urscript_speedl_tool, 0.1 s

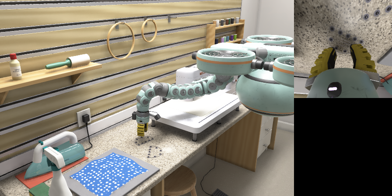R -38 673 1344, -4 100 1, -27 0 -96, 37. Camera 724, -1 34 94, 100 2 0

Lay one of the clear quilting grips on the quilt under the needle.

speedl(in_tool([-0.019, 0.007, -0.008, -0.02, 0.00, -0.51]), a=5)
rq_move(31)
